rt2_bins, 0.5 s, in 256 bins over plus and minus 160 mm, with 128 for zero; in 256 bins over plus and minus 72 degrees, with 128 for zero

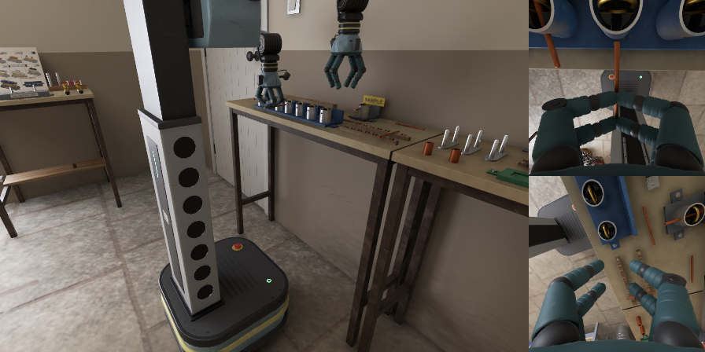R 384 -174 961, 0 1 -100, 94 -33 -1, 32, tips 19 -24 131, 19 24 131, -19 24 131, -19 -24 131. L 288 78 854, 0 0 -100, -1 -100 0, 0, tips 19 6 109, 19 -6 109, -19 -6 108, -19 6 108. Base. Camera -314 -755 1063, 51 74 -43, 82 -57 -1

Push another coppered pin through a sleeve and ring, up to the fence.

0 128 128 128 128 128 128 182 128 128 128 128 128 128 128 128 128 128 128 128 131 129 127 128 128 128 255 128 128 128 128 128 128 128 128 128 128 128 128 128 128 128
